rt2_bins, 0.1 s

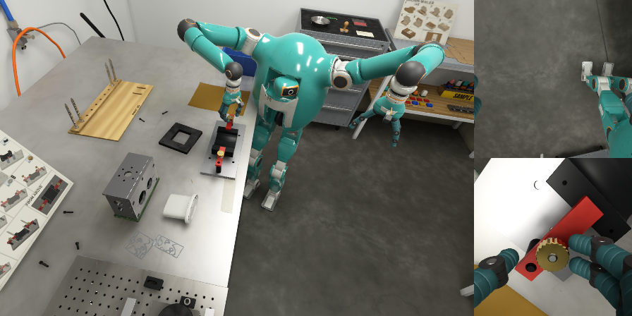R 364 -135 999, 1 0 -100, 92 -39 1, 44, tips 0 -40 145, 12 22 147, -12 22 147. L 352 435 1193, 0 0 -100, 0 -100 0, 126, tips 0 75 145, 12 -74 147, -12 -74 147. Base. Camera 1214 321 1804, -60 -28 -75, -50 86 8

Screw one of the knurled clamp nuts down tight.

0 128 128 128 128 128 125 174 128 128 128 128 127 128 128 127 128 128 128 128 128 128 128 0 128 128 128 128 128 128 128 128 128 128 128 128
